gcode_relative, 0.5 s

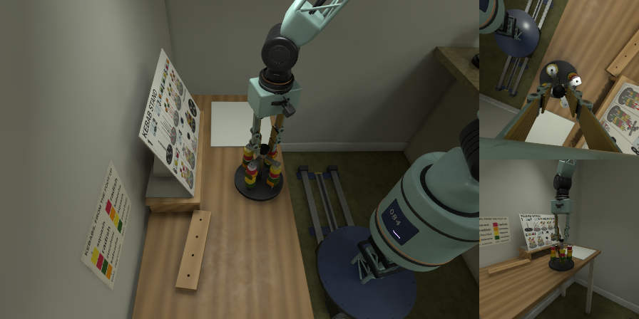R 547 -285 202, 0 0 -100, 100 10 0, 43. Base. Camera 821 286 874, -20 -61 -77, -96 26 5

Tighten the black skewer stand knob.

G91 G1 X0.7 Y-0.2 Z0.0 A0.0 B0.0 C-2.8 S0.3
